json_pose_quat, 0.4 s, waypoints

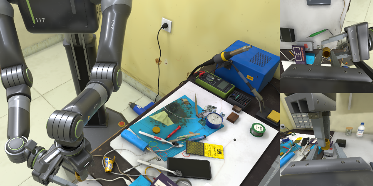R 658 124 147, 35 92 -17, 94 -35 0, 54. L 657 132 176, 0 0 -100, -71 -71 0, 26. Camera 1022 301 836, -72 1 -69, 1 100 0
{"right": {"position": [0.658, 0.124, 0.147], "rotation": [0.366, -0.630, -0.434, -0.530], "gripper": 0.054}, "left": {"position": [0.657, 0.132, 0.176], "rotation": [0.000, -0.924, 0.382, -0.001], "gripper": 0.026}}

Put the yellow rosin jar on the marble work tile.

{"right": {"position": [0.637, 0.073, 0.157], "rotation": [0.365, -0.630, -0.434, -0.531]}, "left": {"position": [0.628, 0.212, 0.170], "rotation": [0.012, -0.928, 0.372, -0.034], "gripper": 0.021}}
